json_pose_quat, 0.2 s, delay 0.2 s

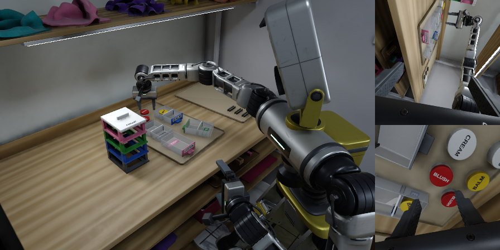R 414 -662 85, -6 -28 -96, 98 -22 0, 58. L 266 -27 146, 0 -99 -17, 0 -17 99, 110. Base. Camera 521 558 738, -21 -82 -53, -97 24 1
{"right": {"position": [0.414, -0.662, 0.085], "rotation": [0.091, 0.772, 0.619, -0.114], "gripper": 0.058}, "left": {"position": [0.266, -0.027, 0.146], "rotation": [0.644, 0.765, 0.000, 0.000], "gripper": 0.110}, "base": [0.000, 0.000, 0.000]}

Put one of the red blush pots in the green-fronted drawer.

{"right": {"position": [0.431, -0.656, 0.087], "rotation": [0.072, 0.821, 0.556, -0.108]}, "left": {"position": [0.265, -0.027, 0.146]}}
